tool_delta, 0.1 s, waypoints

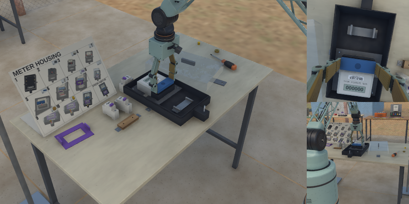R 49 884 1259, 0 100 0, -67 0 -74, 116. Camera 966, 0 62 78, 100 0 0

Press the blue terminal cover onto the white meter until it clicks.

R500500508500500502490
